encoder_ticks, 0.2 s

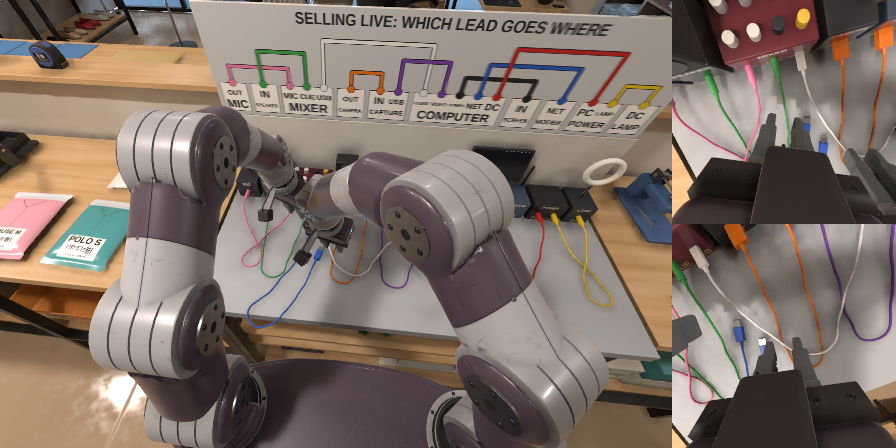R joints -42 19 24 93 -22 38 74, 416 57 64, 25 -8 -96, -27 -96 1, 25. L joints -1 16 26 93 11 33 -33, 503 161 73, 22 -11 -97, -42 -91 1, 24. Torso joints 643. Base. Camera 17 9 652, 61 7 -79, 11 -99 0
1576,2259,2326,3106,1799,2482,2887,25,2041,2228,2339,3110,2178,2420,1669,24,643,0,0,2048

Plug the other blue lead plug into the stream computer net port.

1535,2300,2312,3057,1812,2508,2915,25,2052,2255,2338,3069,2223,2401,1605,24,643,0,0,2048
